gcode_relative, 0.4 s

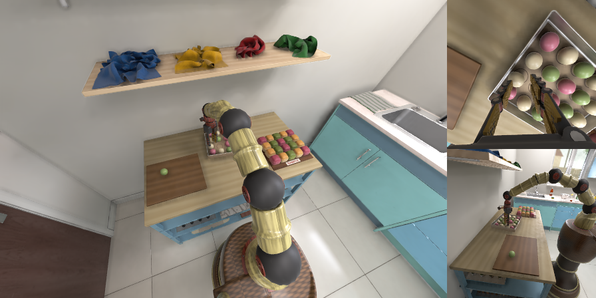R 783 33 929, 0 0 -100, 56 -83 0, 43. Base. Camera 55 169 1742, 61 -19 -77, -29 -96 0

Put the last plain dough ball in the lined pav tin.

G91 G1 X-0.6 Y0.1 Z-28.7
